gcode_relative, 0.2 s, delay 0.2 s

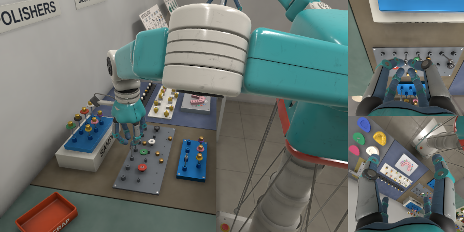R 354 -224 1182, 0 0 -100, 0 100 0, 126, tips 0 -73 123, 72 0 123, 0 72 123, -72 0 123. L 522 221 935, 1 0 -100, 78 -63 1, 15, tips 0 14 123, 14 0 123, 0 -14 124, -14 0 124. Camera 293 676 1341, 20 -81 -55, -96 -26 4

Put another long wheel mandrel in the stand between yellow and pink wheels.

T2 G91 G1 X-0.3 Y0.9 Z-8.5 A0.0 B0.0 C0.0 S14.9
